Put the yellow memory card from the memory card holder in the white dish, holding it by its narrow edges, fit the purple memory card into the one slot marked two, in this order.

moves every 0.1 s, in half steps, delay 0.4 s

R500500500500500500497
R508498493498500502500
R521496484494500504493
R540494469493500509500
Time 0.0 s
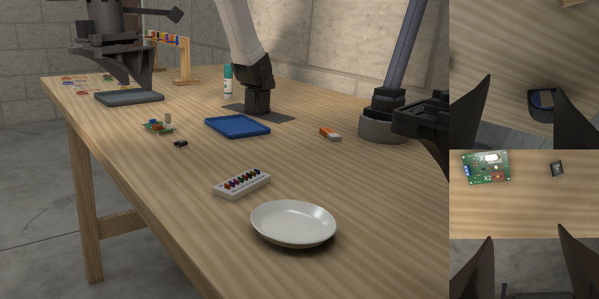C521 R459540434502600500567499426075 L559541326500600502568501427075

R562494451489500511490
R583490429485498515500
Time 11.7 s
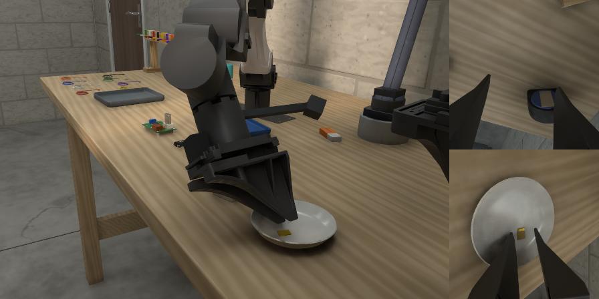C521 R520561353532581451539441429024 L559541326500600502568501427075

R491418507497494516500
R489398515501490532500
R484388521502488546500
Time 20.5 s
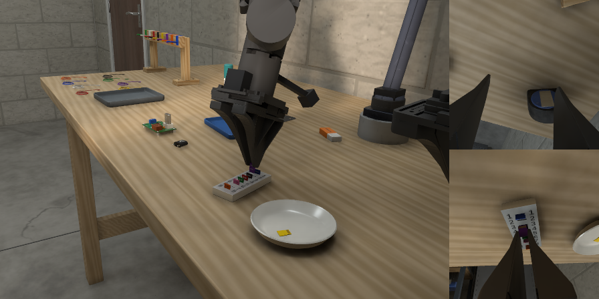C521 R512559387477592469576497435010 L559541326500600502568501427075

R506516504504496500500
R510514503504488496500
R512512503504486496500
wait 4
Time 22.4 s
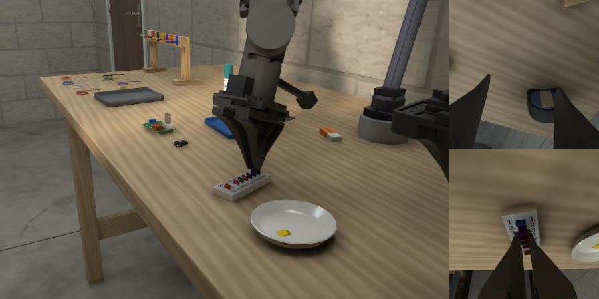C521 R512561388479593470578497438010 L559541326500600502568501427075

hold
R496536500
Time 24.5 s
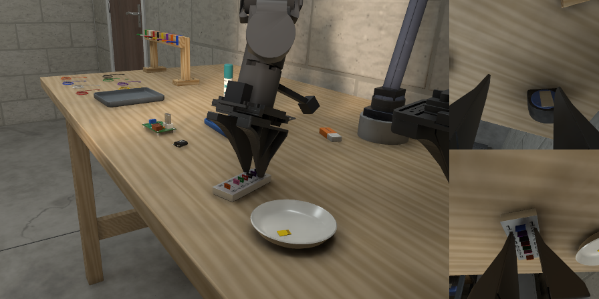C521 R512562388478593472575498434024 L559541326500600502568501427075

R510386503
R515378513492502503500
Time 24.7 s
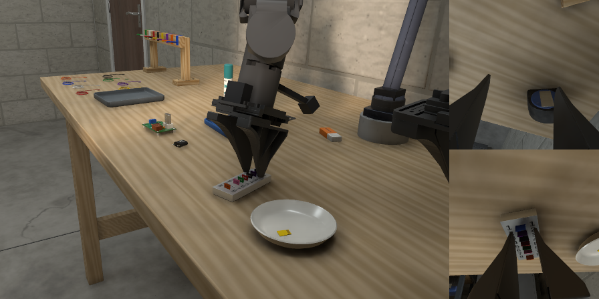C521 R512562388478593472575498434035 L559541326500600502568501427075

R518388521
R518408525
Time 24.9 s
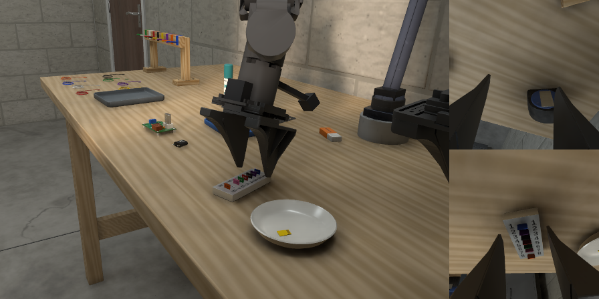C521 R512560388478594473575499434062 L559541326500600502568501427075

R512434523
hold
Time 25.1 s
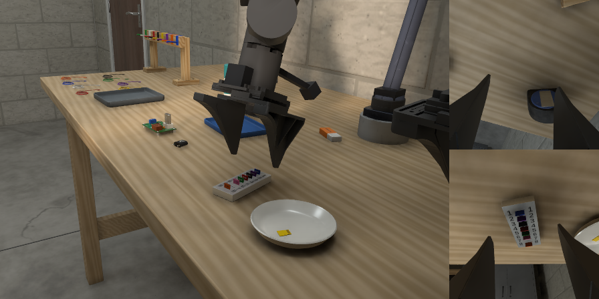C521 R512554388478593472575498434075 L559541326500600502568501427075

hold
hold
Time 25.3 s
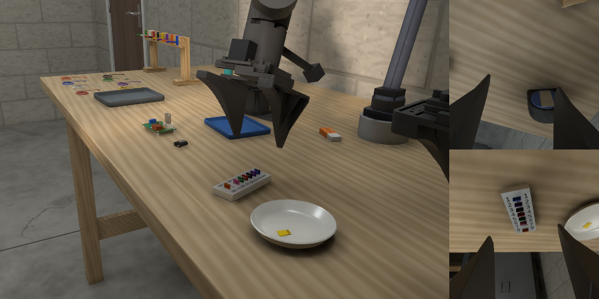C521 R513547388478593470576497435075 L559541326500600502568501427075

R500472500
hold
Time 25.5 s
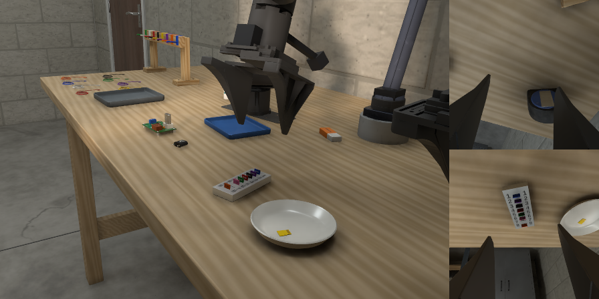C521 R515544390478593471576497435075 L559541326500600502568501427075

hold
hold
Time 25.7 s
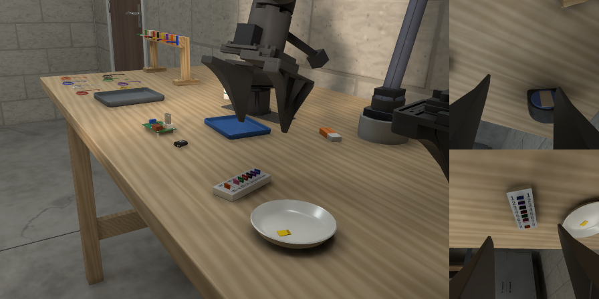C521 R515544391478594472576498435075 L559541326500600502568501427075

hold
hold
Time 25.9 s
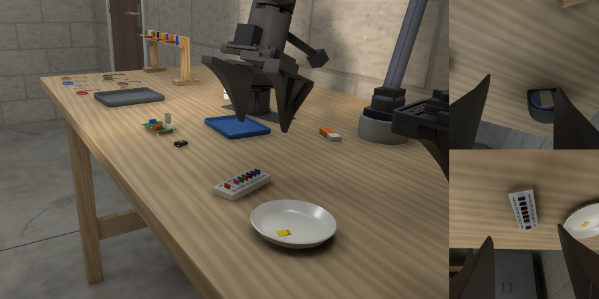C521 R515544391478594473576499435075 L559541326500600502568501427075

hold
hold
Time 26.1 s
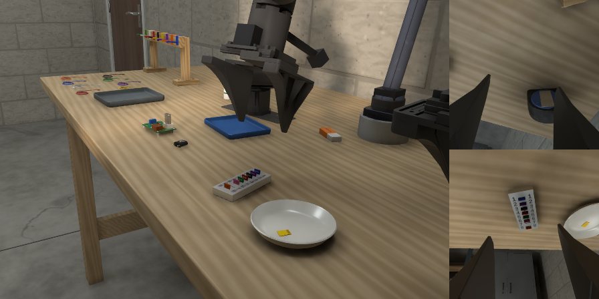C521 R515544391478594473576499435075 L559541326500600502568501427075

hold
hold
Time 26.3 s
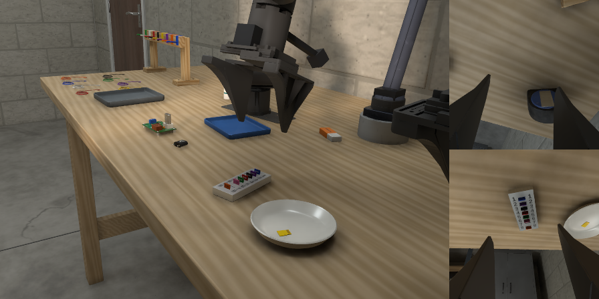C521 R515544391478594473576499435075 L559541326500600502568501427075

hold
hold
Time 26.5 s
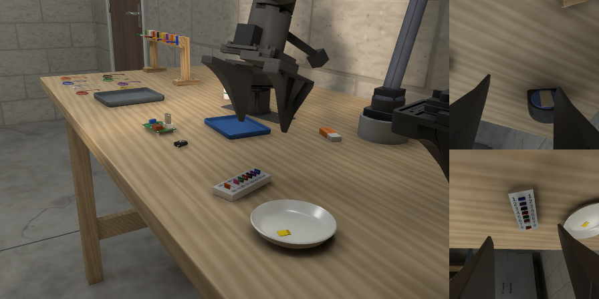C521 R515544391478594473576499435075 L559541326500600502568501427075

done
